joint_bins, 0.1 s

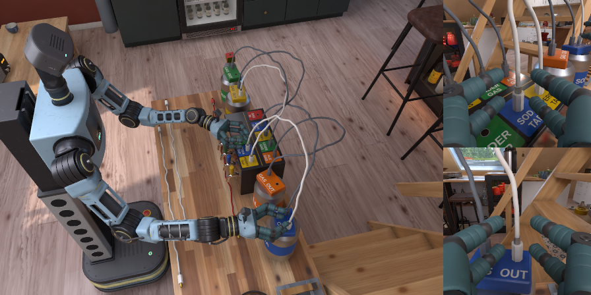R joints 19 18 25 93 47 -34 55, 653 -481 260, 100 -10 -1, -10 -100 2, 28, tips 19 -22 132, 19 22 131, -19 22 131, -19 -22 131. L joints 26 -5 -27 83 51 -26 49, 630 -104 215, 69 -73 -2, -73 -69 0, 28, tips 18 22 131, 19 -22 131, -19 -22 131, -19 22 131. Torso joints 696. Base. Camera 399 -929 1206, 11 63 -77, 98 -21 -3

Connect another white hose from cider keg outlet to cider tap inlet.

117 137 134 144 132 106 132 64 128 128 128 128 128 128 128 128 128 128 128 128 124 141 130 148 133 107 134 62 128 128 128 128 128 128 128 128 128 128 128 128 128 128 128 128
